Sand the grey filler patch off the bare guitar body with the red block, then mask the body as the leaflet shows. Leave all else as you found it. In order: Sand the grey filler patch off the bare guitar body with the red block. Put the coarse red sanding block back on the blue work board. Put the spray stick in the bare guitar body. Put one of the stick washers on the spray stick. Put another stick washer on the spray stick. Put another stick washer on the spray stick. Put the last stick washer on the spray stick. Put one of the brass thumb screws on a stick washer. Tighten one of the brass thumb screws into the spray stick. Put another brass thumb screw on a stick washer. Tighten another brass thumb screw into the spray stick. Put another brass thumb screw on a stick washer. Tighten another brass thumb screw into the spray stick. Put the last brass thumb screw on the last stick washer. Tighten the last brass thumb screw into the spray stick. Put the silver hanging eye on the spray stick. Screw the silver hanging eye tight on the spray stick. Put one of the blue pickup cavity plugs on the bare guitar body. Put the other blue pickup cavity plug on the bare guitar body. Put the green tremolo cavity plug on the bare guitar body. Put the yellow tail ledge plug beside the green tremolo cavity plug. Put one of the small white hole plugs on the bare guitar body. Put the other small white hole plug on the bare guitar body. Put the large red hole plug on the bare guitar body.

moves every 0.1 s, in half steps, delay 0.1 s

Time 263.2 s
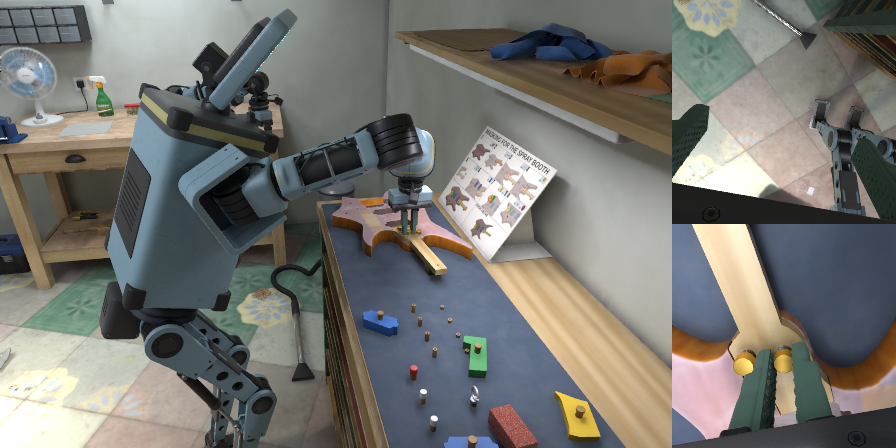C527 R549662544501600499402501481014e528573478 L431633660501600500550500414110e356595663

R500490502500492502505e504512492
R500488502500452500500e506518486
R498492500500410500500e506520484
R498494502500390500500e504514488
R500502500498386500500
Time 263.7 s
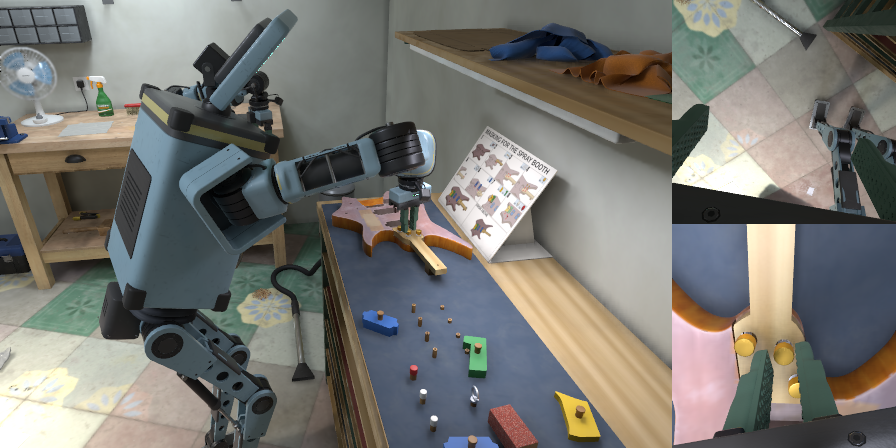C527 R549660544500600500420500440019e529576476 L431633661501600500550500414110e356595663

R502498502498384500500
R500502498498384502500e504514496
R500500498498384502500
R500500500500384500500
R500502500500386500500e502508496
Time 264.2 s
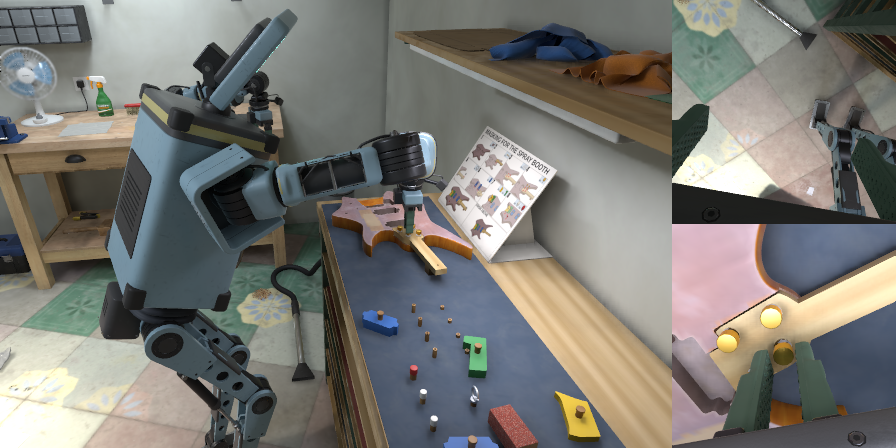C527 R549660544500600500504500400019e530581474 L431633661501600500550500414110e356595663

R500500500498386500500
R500500500498384500500
R500502500498384500500e502510498
R500500500498384500500
R500500500498384500500
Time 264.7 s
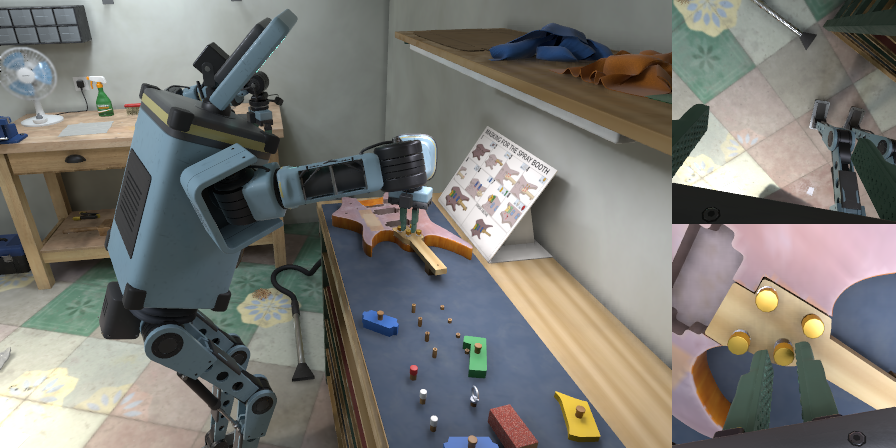C527 R549660544501600500594499466019e531584473 L431633661501600500551500414110e356595663

R500502500498386502500e502510498
R500500500500386502500
R500500500500384500500e502508500
R500498500498384500500
R498500500498384500500e500504498
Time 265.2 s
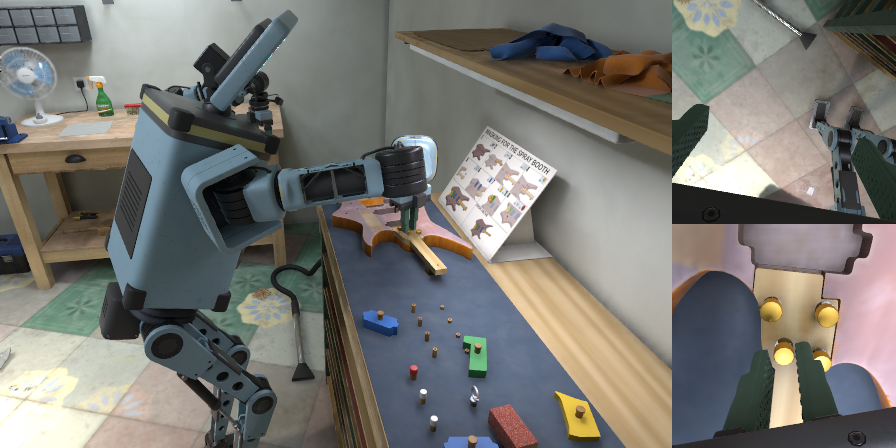C527 R549660544500600500582500558019e532586472 L431633661501600500550500414110e357595663

R500502500500384500500
R500500500500384500500
R500502500498386500500e502510502
R500500500498386500500
R500500500500384500500e500500498
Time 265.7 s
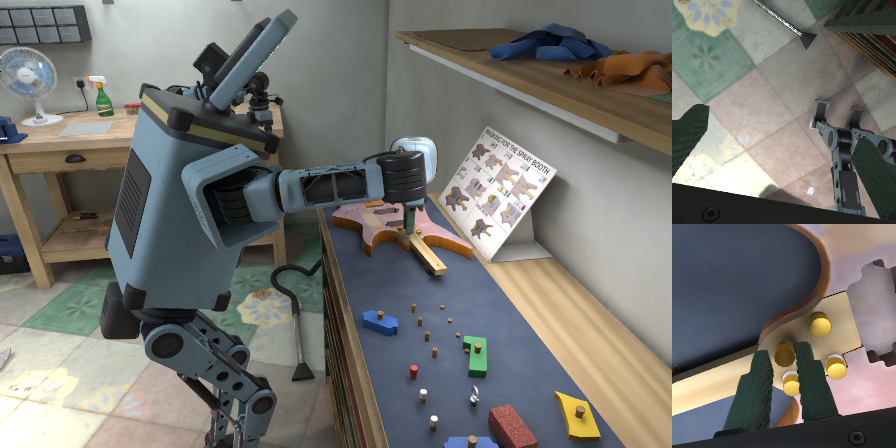C527 R549660544500600499478501597019e532589472 L431633661501600500550500414110e356595663

R500500500500384500500
R500500500500392500500
R500508500498432500500
R500516500
R500512500500496500500
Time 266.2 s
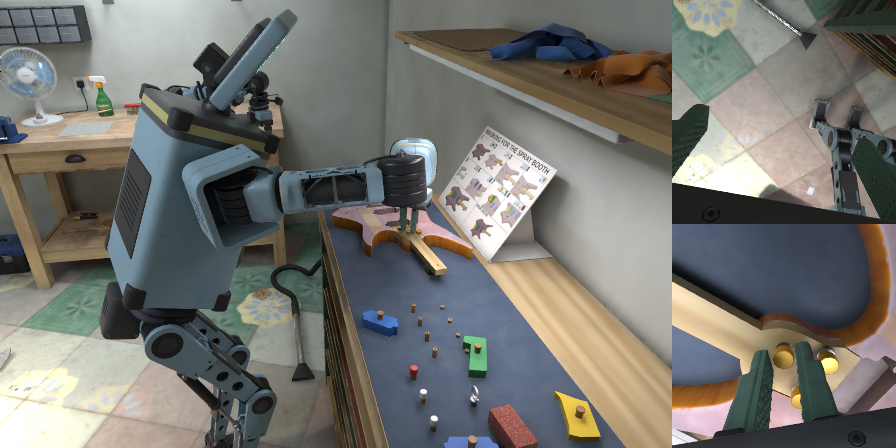C527 R549661544501600499412501548019e532591471 L431633661501600500550500414110e356595663

hold
hold
hold
R500500502500548500493e500494506
R502500502502596500500
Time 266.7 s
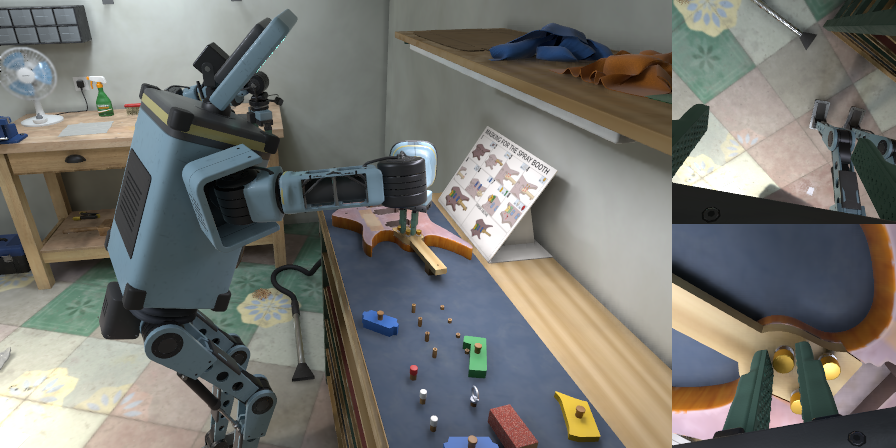C527 R549662544501600500414501551019e532591471 L431633661501600500550500414110e356595663

R500498502502614500500e500492504
R500498502502616500500
R500498502502616500497e498488500
R500498500502616500497
R500498500500616500497
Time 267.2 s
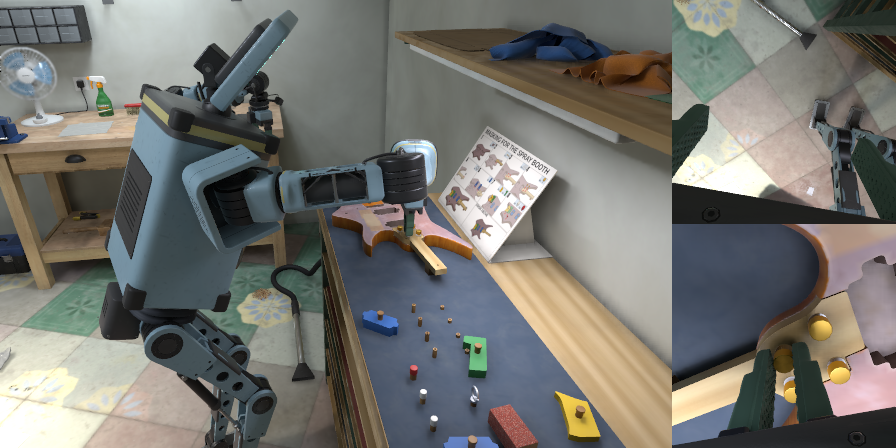C527 R549663544500600500503500600015e532589472 L431633661501600500551500414110e357595663

R500498500500616500497e500494506
R500498500500614500497
R500498500502614500497e498486502
R500498500502616500500
R500500500500616500500
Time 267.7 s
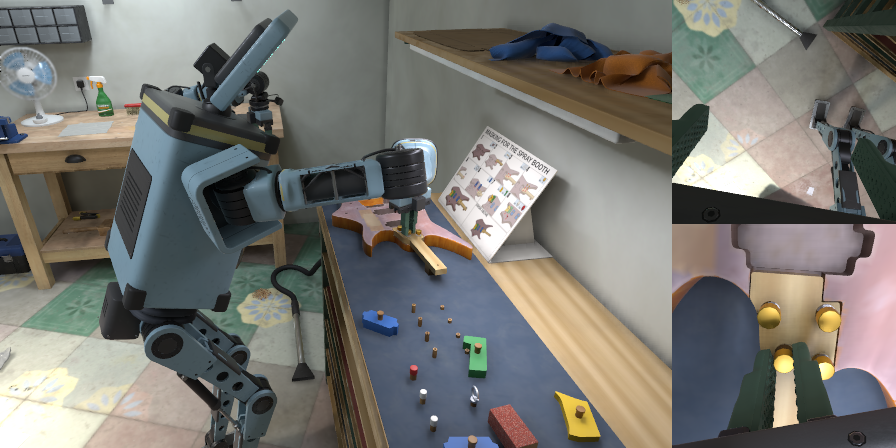C527 R549663544500600500589500546015e532587472 L431633661501600500551500414110e357595663

R500500500500616500500e498488504
R500500500500616500500
R500500500500616500500
R500500500500614500500e498488506
R500500500500614500500
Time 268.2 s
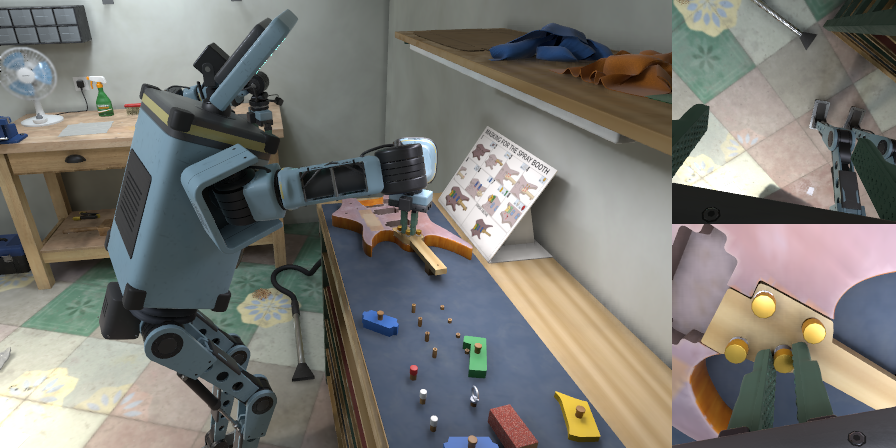C527 R549663544500600500582500443015e531585473 L431633661501600500550500414110e357595663

R500500500502616500500
R500500500502616500500e498488504
R500500500500616500500
R498500500500616500500
R500500500500614498500e498484506
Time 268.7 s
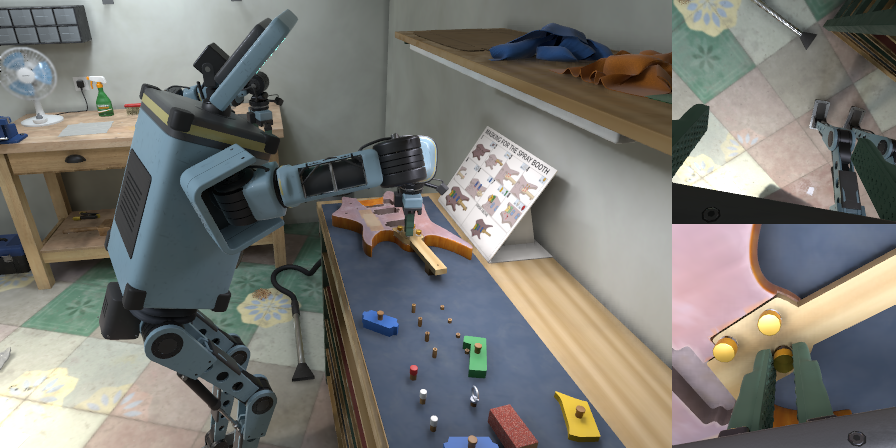C527 R549663544500600500489500401015e531582475 L431633661501600500550500414110e357595663

R500500500502614498500
R500500502502616500500
R500500502502616500500e496486510
R500500502500608500500
R500500502500568500500
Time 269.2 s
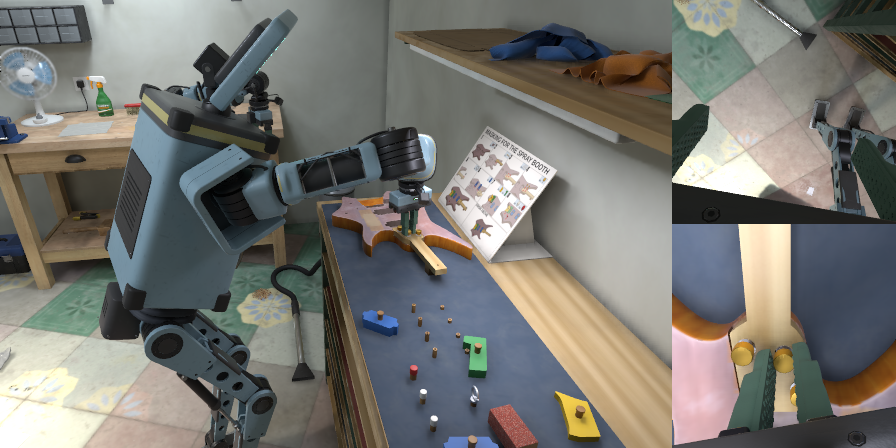C527 R549663544500600500408500461015e530579476 L431633660501600500551500414110e357595663

hold
hold
hold
R500490502502500498505
R500482502502492498500
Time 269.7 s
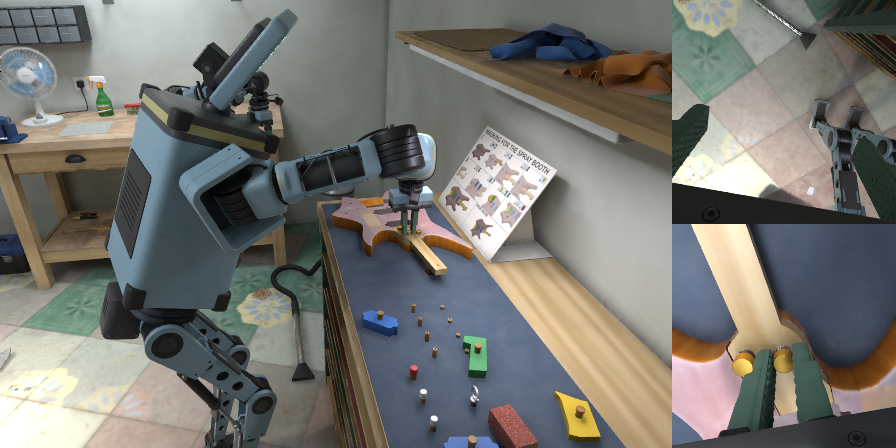C527 R549663544500600499402500481016e530578477 L431633660501600500550500414110e356595663

R500484500500452500500e498494494
R500494498498408500500e502508492
R500498500500388500500
R500502500498386500500e504516492
R500500500498384500500
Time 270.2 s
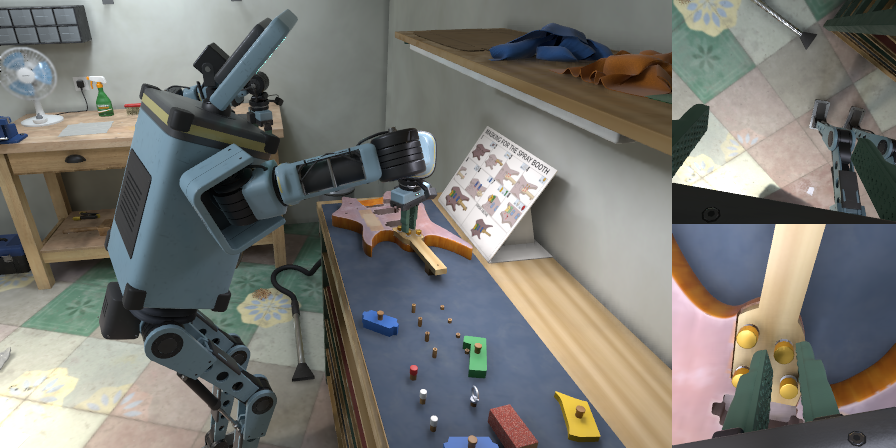C527 R549660544500600500435501424020e530579475 L431633661501600500550500414110e356595663

R500500500498384500500e502510494
R500500500500384502500
R500500500500384500500e502508496
R500502498498384500500
R500500500498384500500
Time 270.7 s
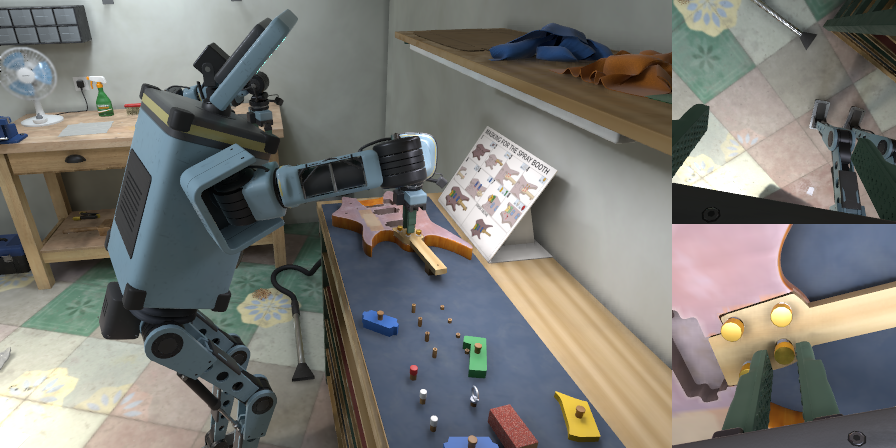C527 R549660544500600501536500407020e531582473 L431633661501600500550500414110e357595663

R500500500498386500500e502510498
R500500500500386500500
R500500500500384500500e502508500
R500502500498384500500
R500498500498384498500e502508500
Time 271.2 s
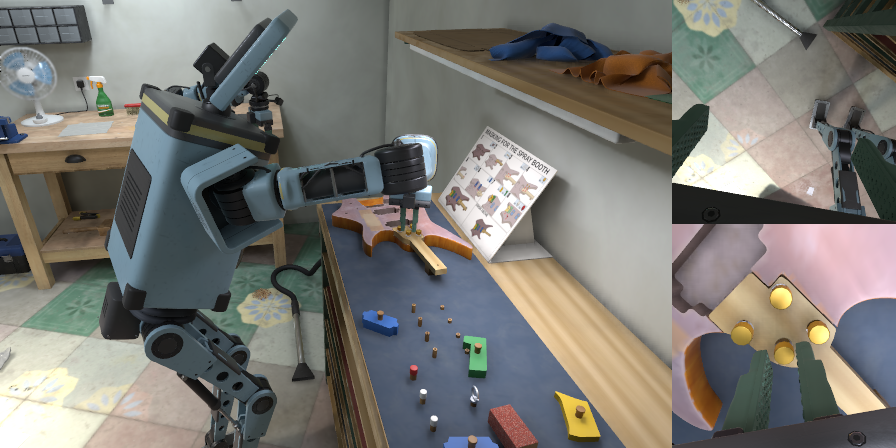C527 R549660544500600500599500487020e531585472 L431633661501600500550500414110e357595663

R500500500500384500500 Le500498500
R500500500500384500500
R500498500500384500500
R500504498498384500500e502510500
R500500500498386500500
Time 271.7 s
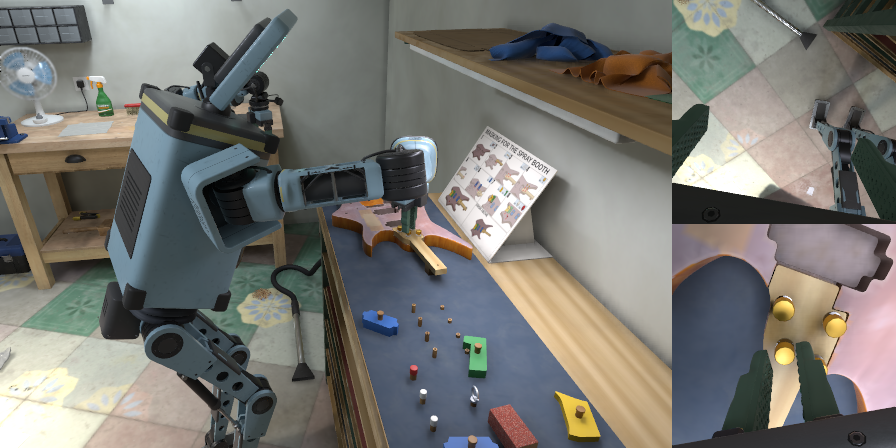C527 R549660544500600500566500575020e532588471 L431633661501600500551500414110e356595663

R500500500498386500500e500502500
R500500500500384500500
R500500502500384500500
R500502500500384500500e500504496
R500500500500384500500
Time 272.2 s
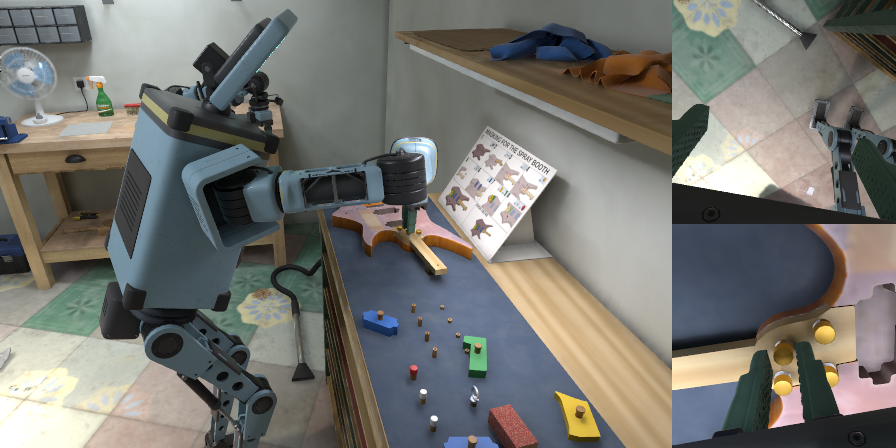C527 R549660544500600500456500590020e532590471 L431633661501600500550500414110e356595663

R500500500500392500500
R500510500500432500500
R500514500
R500512500
R500504500500500500500
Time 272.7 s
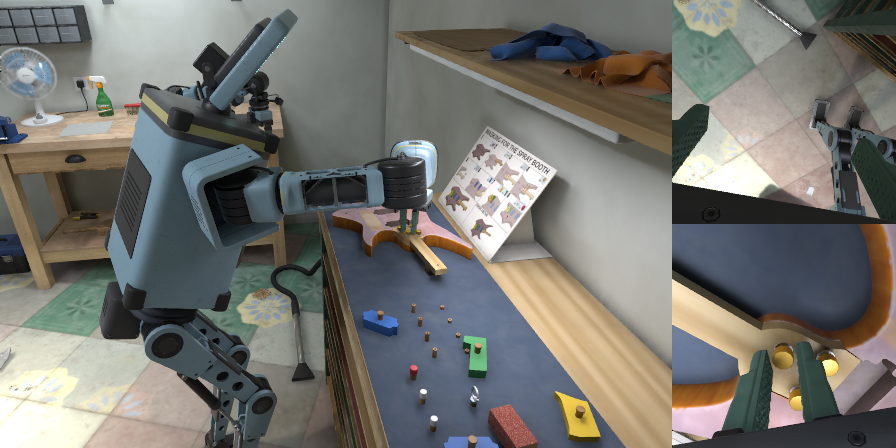C527 R549662544500600501412500547020e532592471 L431633661501600500550500414110e356595663

R500500500
hold
R500500500500508500492e500492504
R500500498500548500500e500490504
R500500498500590500500
R500500498500612500500
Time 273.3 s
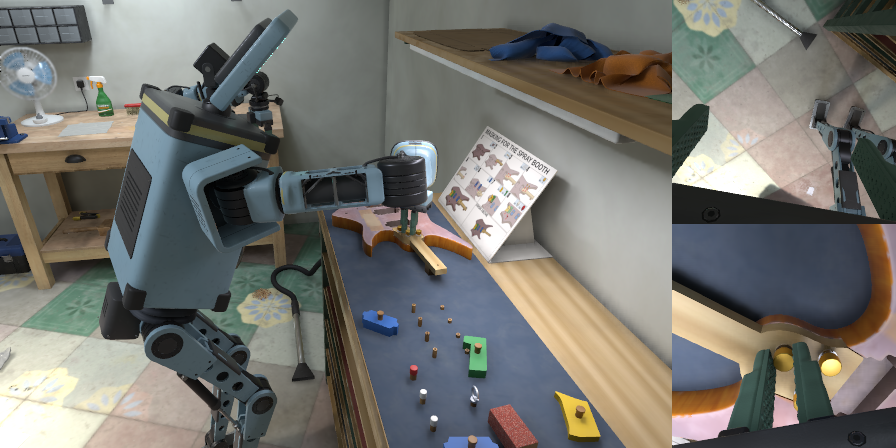C527 R549662544500600500420500559015e532591471 L431633661501600500550500414110e357595663

R500500500500616500500e498490502
R500500500500616500500
R500500500500616500500
R500500498500616500500e500494502
R500500498500616500500
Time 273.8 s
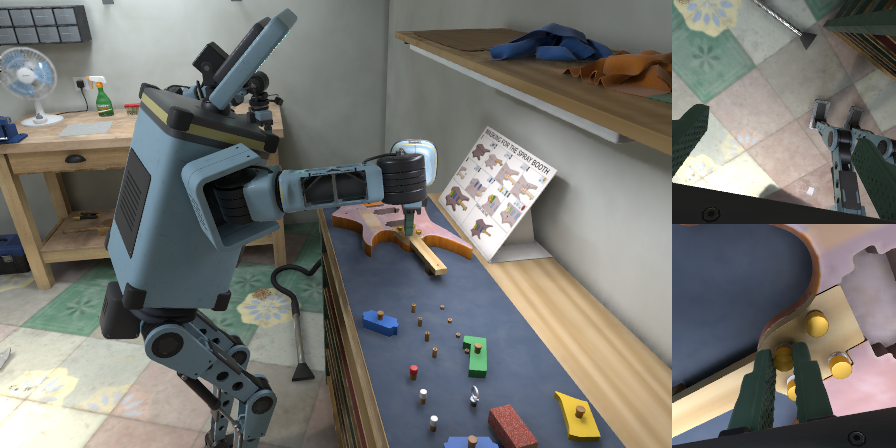C527 R549662544500600500512500599015e532590472 L431633661501600500551500414110e356595663

R500500498500616500500e498488500
R500500498502616500500
R500500498500616500500
R500500498500616500500e500494504
R500500498500616500500
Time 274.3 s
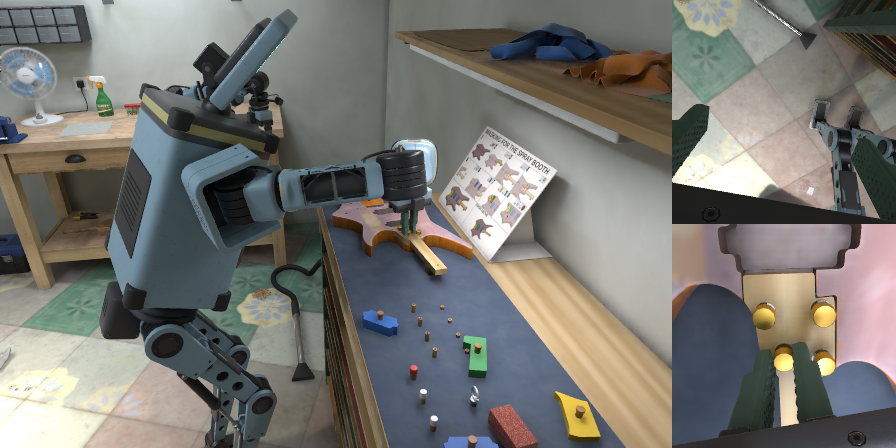C527 R549662544500600501589500546015e532588472 L431633661501600500551500414110e356595663

R500500498500616500500e498488504
R500500498500616500500
R500500498500616500500e498488504
R500500498500616500500
R500500498500616500500e498488504
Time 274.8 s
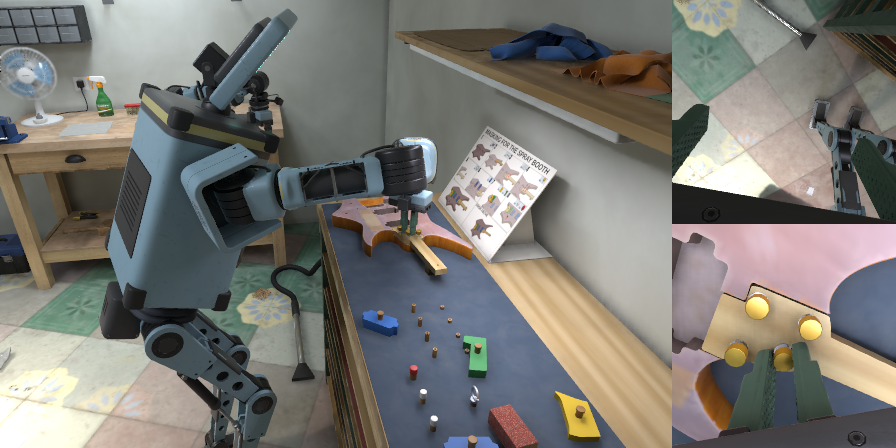C527 R549662544500600500582500443015e531585473 L431633661501600500550500414110e357595663

R500502498500616500500
R500502498500616500500e498490504
R500502498500616500500
R500502498500614498500e498488504
R500502498502614498500e496480506
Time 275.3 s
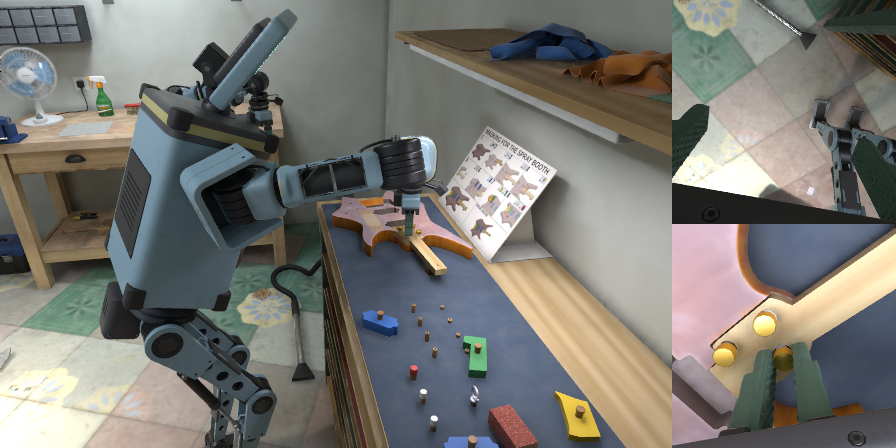C527 R549663544500600500478500402015e531583474 L431633661501600500550500414110e356595663

R500502498502616500500
R500500498500616500500
R500500500500608500500e498488508
R500500500500568500500
R500500500500526500500
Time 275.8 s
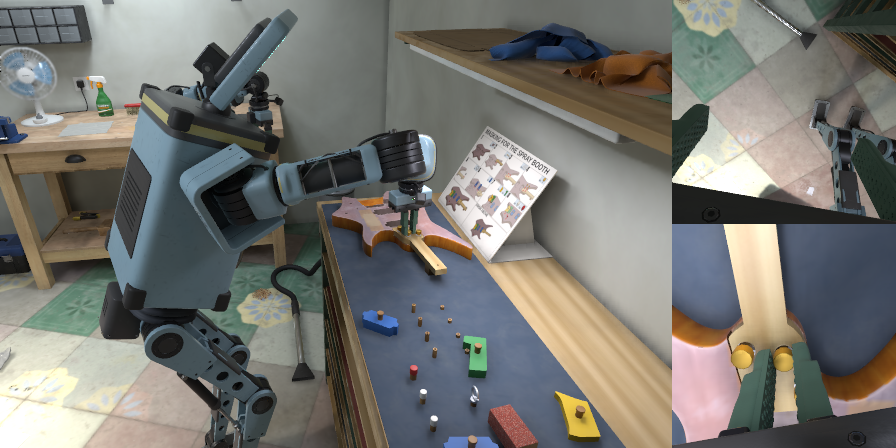C527 R549663544500600500404500470015e530579476 L431633661501600500551500414110e356595663

hold
hold
R500492498500498500505
R500484498500490500500
R500484500500452500500
